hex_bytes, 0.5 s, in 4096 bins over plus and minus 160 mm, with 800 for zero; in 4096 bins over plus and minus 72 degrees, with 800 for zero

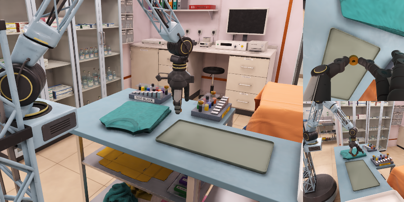R 124 400 1028, 2 100 4, 21 -4 98, 22, tips 0 -23 175, 30 108 169, 0 22 178, -30 109 170. Base. Camera 537, 0 34 94, 100 0 0

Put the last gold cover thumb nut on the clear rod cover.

B39E2F7DE7FE82C3ECF408008008008007A88378008008008007D181B800800800
